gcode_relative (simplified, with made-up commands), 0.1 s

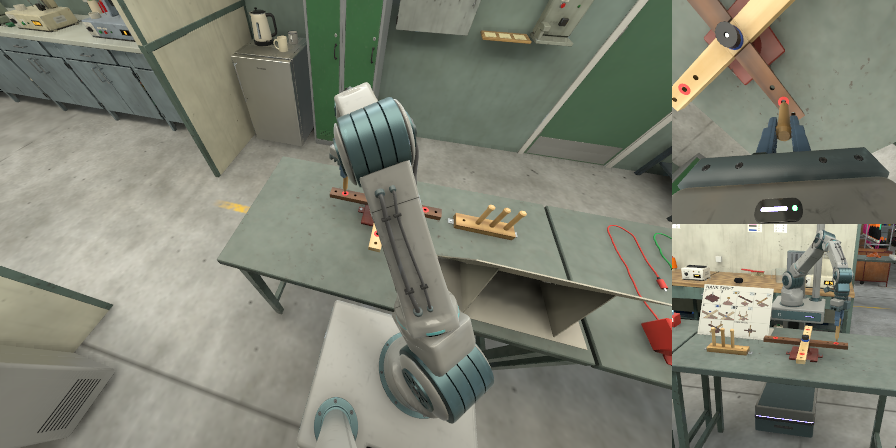R 580 294 190, 0 0 -100, -84 54 0, 18. Base. Camera -7 170 727, 55 15 -82, 27 -96 0

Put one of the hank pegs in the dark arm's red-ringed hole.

G91 G1 X-0.3 Y-0.1 Z-1.0 A0.0 B0.0 C0.0 S0.0
